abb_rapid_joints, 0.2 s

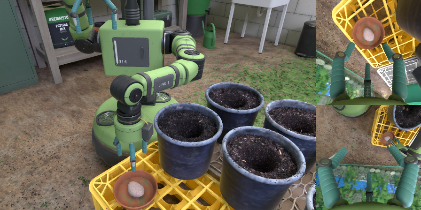R joints 158 2 -133 60 -18 105 -141, 411 -44 808, 0 0 -100, 0 100 0, 102. L joints 93 11 -86 53 90 -95 86, 597 77 484, 1 0 -100, -69 72 -1, 74. Torso joints 207. Camera 1062 189 982, -83 -6 -55, -8 100 0
T_ROB_R: MoveAbsJ [157.8,2.0,-133.3,59.7,-17.9,105.1,-140.7], vmax, fine, tool0;
T_ROB_R: g_MoveTo 101.9;
T_ROB_L: MoveAbsJ [93.3,10.8,-85.8,52.7,89.5,-95.5,85.8], vmax, fine, tool0;
T_ROB_L: g_MoveTo 74.0;
Set_torso [207.3];

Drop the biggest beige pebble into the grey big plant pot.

T_ROB_R: g_MoveTo 102.0;
T_ROB_L: MoveAbsJ [87.2,9.6,-86.9,50.4,86.4,-90.2,84.5], vmax, fine, tool0;
